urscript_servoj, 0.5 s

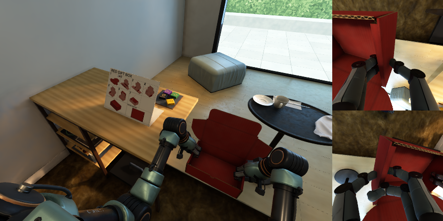R joints 21 -9 92 11 -104 -97, 545 -104 923, 13 34 -93, -24 92 30, 1, tips 0 -30 139, 12 -2 136, -12 -23 97. L joints 20 -9 91 11 -93 -90, 579 106 918, 28 -34 -90, 11 94 -32, 4, tips 0 11 145, 12 -10 146, -12 -11 146. Torso joints 784. Base. Head 26 40. Camera 131 37 1555, 69 33 -65, 43 -90 0
servoj([0.3581, -0.1603, 1.6116, 0.1970, -1.8147, -1.6850]) # right
rq_move(254) # right
set_thumb([0.000, -0.030, 0.139]) # right
set_index([0.012, -0.002, 0.136]) # right
set_middle([-0.012, -0.023, 0.097]) # right
servoj([0.3455, -0.1557, 1.5903, 0.1868, -1.6319, -1.5674]) # left
rq_move(246) # left
set_thumb([0.000, 0.011, 0.145]) # left
set_index([0.012, -0.010, 0.146]) # left
set_middle([-0.012, -0.011, 0.146]) # left
set_torso([0.784])
set_base([0.000, 0.000, 0.0000])
set_head([0.4484, 0.6986])

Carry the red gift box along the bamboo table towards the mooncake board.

servoj([0.3635, -0.1544, 1.6016, 0.2082, -1.8141, -1.6873]) # right
rq_move(255) # right
set_thumb([0.000, -0.025, 0.138]) # right
set_index([0.012, -0.017, 0.124]) # right
set_middle([-0.012, -0.023, 0.096]) # right
servoj([0.3485, -0.1534, 1.5831, 0.1919, -1.6266, -1.5674]) # left
rq_move(255) # left
set_thumb([0.000, -0.009, 0.135]) # left
set_index([0.012, 0.007, 0.139]) # left
set_middle([-0.012, 0.009, 0.136]) # left
set_base([0.010, -0.012, 0.0455])
set_head([0.4465, 0.6985])
